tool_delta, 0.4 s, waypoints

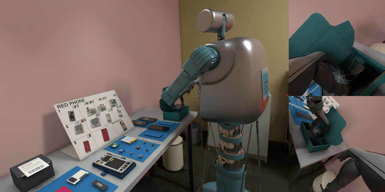R 439 280 1371, 0 100 0, -99 0 15, 96, tips 15 -12 123, 21 106 124, 4 106 125. L 236 346 1204, -2 100 1, 82 2 -57, 63, tips 15 -6 125, 21 -84 125, 4 -84 125. Base. Camera 433, -2 19 98, 100 9 0

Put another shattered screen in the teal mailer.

R500500500500500500500 L501499545500500501485t501480499i500513499m500507499 B500500500
